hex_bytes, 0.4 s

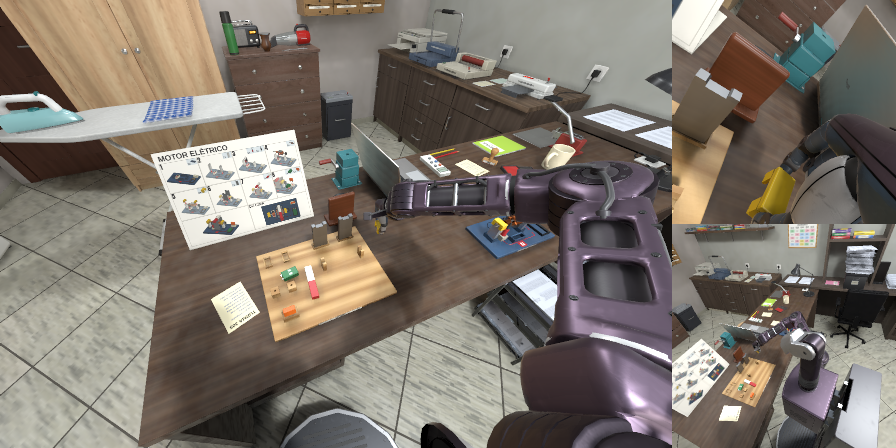R 125 493 474, 1 100 1, -10 -1 100, 19, tips 14 17 104, 14 60 106, 5 38 52, -8 36 47, -19 35 42. Base. Head -13 46. Camera 613, 0 72 70, 100 0 0

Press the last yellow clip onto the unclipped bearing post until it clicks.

5E587D7CF802811725F45800800800800800800800800800800800800800800800800800800800800
